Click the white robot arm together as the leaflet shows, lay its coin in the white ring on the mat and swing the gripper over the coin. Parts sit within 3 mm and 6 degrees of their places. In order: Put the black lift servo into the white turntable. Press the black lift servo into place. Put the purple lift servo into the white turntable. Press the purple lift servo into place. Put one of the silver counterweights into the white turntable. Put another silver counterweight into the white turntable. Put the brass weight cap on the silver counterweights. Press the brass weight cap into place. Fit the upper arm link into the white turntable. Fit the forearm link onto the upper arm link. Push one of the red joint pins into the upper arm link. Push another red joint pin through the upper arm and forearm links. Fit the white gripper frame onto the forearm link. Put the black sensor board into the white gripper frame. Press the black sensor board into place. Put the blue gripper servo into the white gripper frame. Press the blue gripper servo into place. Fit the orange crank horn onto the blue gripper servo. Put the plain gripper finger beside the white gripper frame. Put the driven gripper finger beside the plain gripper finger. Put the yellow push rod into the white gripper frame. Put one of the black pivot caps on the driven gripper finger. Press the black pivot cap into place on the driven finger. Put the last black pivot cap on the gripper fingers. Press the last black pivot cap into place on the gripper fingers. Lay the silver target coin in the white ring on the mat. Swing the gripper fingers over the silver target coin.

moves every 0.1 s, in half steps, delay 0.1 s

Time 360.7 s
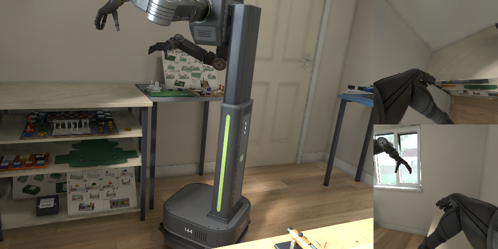C517 R465536710487567427408465484081t513490603i518589604m503590605r489590602l476588586e561541741 L416502609500600500587500450081t513510603i518411604m503410605r489410602l476412586e479483540

R658592608544522498500e669472454
R661578598549516493500e659456459
R662564588551510489500e644444464
R657550577554504485500
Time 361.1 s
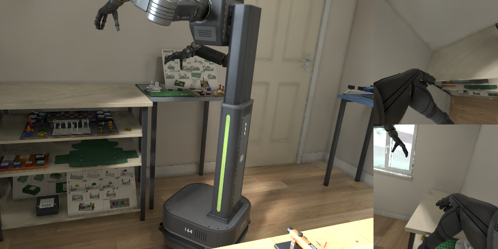C517 R488552728477581446406467491081t513490603i518589604m503590605r489590602l476588586e589539733 L416502609500600500587500450081t513510603i518411604m503410605r489410602l476412586e479483540

R648536566552498483500
R637524557550494483500
R624514550546490482500e588424484
R610506543542488482500e573426489
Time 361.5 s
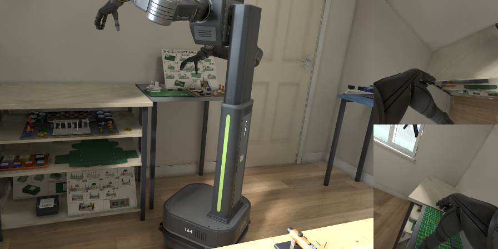C517 R512559740483594470404477485081t513490603i518589604m503590605r489590602l476588586e608529727 L416502609500600500587500450081t513510603i518411604m503410605r489410602l476412586e479482540

R595500537536486483500e561430496
R580496530532486485500e549440497
R564494524525488486500e538448498
R548494519519490488500e528460501
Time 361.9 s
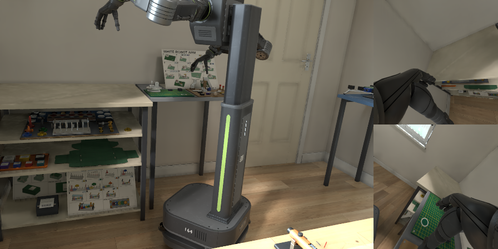C517 R528560746492599490404490475081t513490603i518589604m503590605r489590602l476588586e618518725 L416502609500600500587500450081t513510603i518411604m503410605r489410602l476412586e479482540

R535496513515492491500e520470502
R523498508
hold
hold
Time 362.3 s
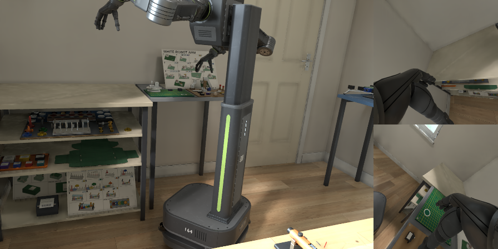C517 R535559749497600499405497470081t513490603i518589604m503590605r489590602l476588586e622513725 L416502609500600500587500450081t513510603i518411604m503410605r489410602l476412586e479483540

hold
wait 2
Ri499500500m500492500r500497501
Ri497500500m500471494r500480500l501490505
Ri496500500m501453476r501451484l504464503
